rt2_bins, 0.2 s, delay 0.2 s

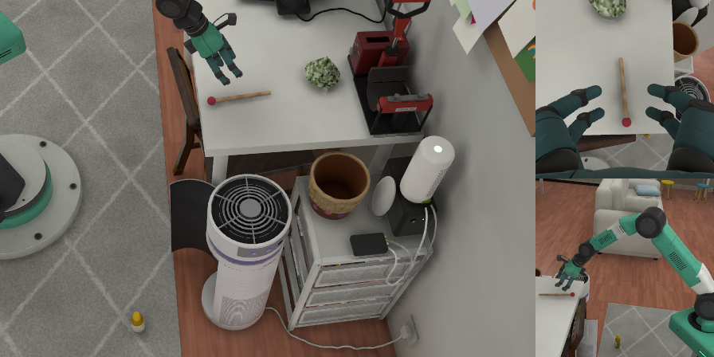R 478 -528 772, 36 -43 -83, -51 -83 22, 60, tips 18 -38 139, 18 38 139, -18 38 138, -18 -38 138. Camera -338 -1284 1982, 45 32 -83, 70 -70 11

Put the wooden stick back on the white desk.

1 128 128 128 128 128 128 133 128 128 128 128 128 128 128 128 128 128 128 128
